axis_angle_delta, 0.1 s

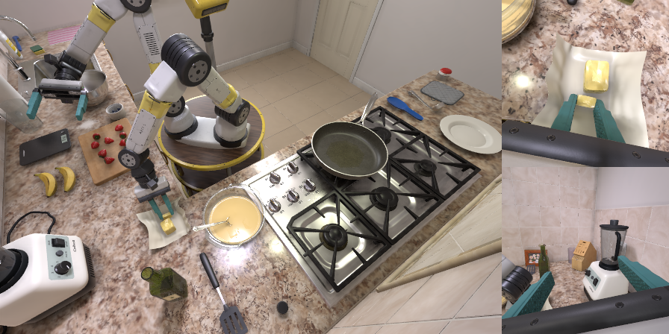R 438 -307 1282, 90 42 -10, 43 -86 26, 110. L 550 -2 937, 33 27 -91, 63 -77 0, 31. Camera 844 415 1732, -58 -14 -80, -21 98 -2

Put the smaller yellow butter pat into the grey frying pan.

right position: 0.0 0.0 0.0
left position: -0.4 -0.4 2.3; rotation: -0.80 0.27 0.53 0.1; gripper: 3.0
